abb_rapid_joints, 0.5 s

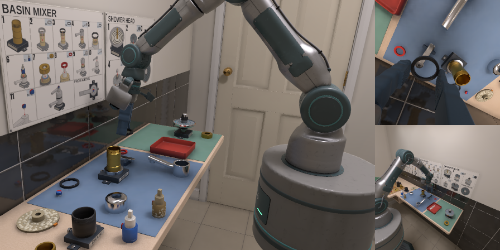R joints 16 36 96 13 42 -29, 624 -126 131, 15 12 -98, -8 99 11, 55. Torso joints 169. Base. Camera 396 845 472, 1 -95 -30, -100 -3 7
MoveAbsJ [15.6,35.9,96.1,13.2,41.9,-29.0], vmax, fine, tool0;
g_MoveTo 54.6;
Set_torso [168.6];
Set_base [0.0,0.0,0.0];

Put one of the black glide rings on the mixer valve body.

MoveAbsJ [5.5,35.0,98.2,12.2,38.8,-19.1], vmax, fine, tool0;
g_MoveTo 50.6;
Set_base [0.1,0.0,0.0];
